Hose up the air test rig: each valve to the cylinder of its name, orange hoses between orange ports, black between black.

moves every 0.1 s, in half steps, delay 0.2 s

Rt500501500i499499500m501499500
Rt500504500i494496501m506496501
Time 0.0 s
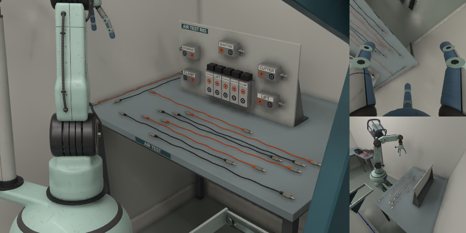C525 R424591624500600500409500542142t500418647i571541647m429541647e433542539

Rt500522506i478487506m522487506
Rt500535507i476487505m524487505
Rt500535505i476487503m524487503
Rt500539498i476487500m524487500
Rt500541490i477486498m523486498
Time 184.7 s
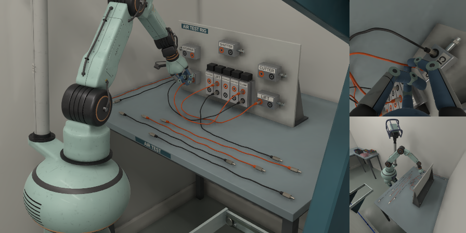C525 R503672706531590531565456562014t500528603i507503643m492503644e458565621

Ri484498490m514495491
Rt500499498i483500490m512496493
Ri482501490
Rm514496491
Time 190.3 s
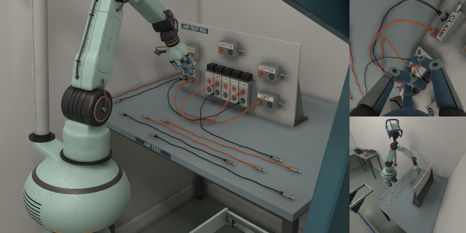C525 R507650675533592521579461548026t500528602i515508647m485509647e451547596

R541500420495534509500
R542500424496534507500
R541502426496536507500
R542504427497536509500
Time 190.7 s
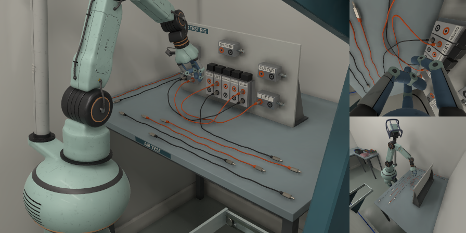C525 R515650657531595510591468527026t500528602i515508647m485509647e452546591

R542504430497534509500
R544506431497534509500
R544506431500534508500
R544506431500534508500
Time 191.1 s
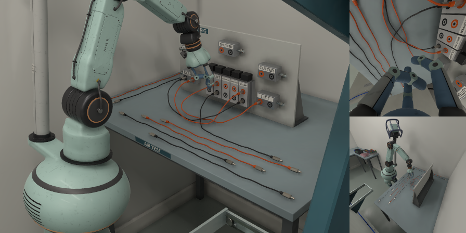C525 R525651640526597501597474502026t500528602i515508647m485509647e455546589

R548508430500534508500
R548510430502534507500
R548510430502534507500
R548510430502534507500
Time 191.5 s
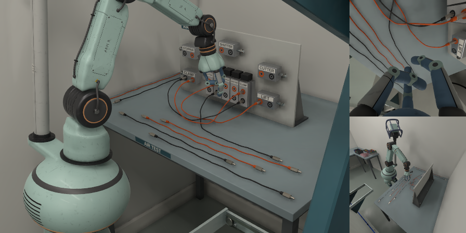C525 R535652625518598496595481477026t500528602i515508647m485509647e460548587

R552514425502534507500
R555516422503534508500
R556518421504534507500
R556520421503532506500
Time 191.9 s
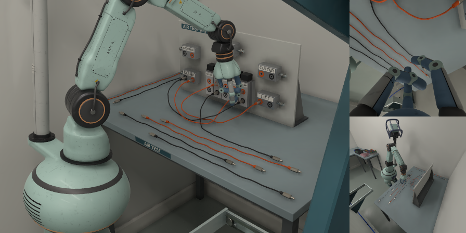C525 R546655609511599494587488452026t500528602i515508647m485509647e470551585

R556522421503530506500
R556526424504528504500
R554530427504524504500
R548532435501516501500
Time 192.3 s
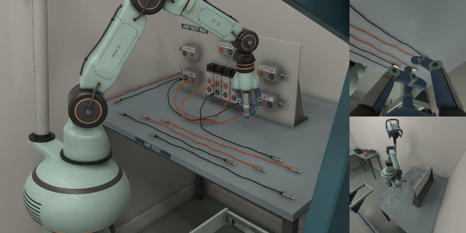C525 R558660592504600496573494432026t500528602i515508647m485509647e481558580

R540532444500510500500
R530532457
R523534467
R515532481
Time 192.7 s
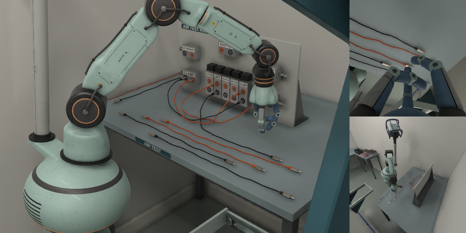C525 R568667578502600497565497424026t500528602i515508647m485509647e491565576

R510526490
R504514496
hold
hold
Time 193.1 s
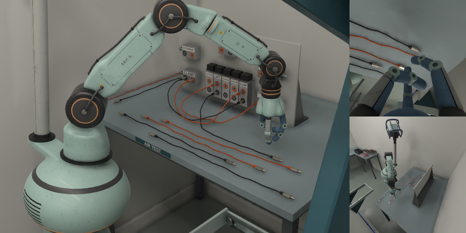C525 R571673574502600497565497424026t500528602i515508647m485509647e494568575

hold
R503516506500498500500
R506530511500494500500
R507540513501490499500
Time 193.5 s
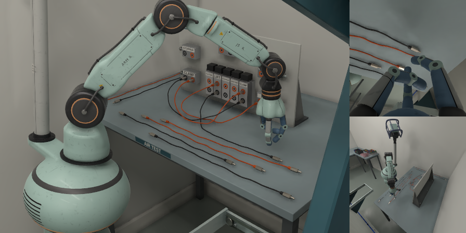C525 R572674575502600497566496425026t500528602i515508647m485509647e495569575

R506544511501488499500
R504544510
R503540506500498500500
R501532501
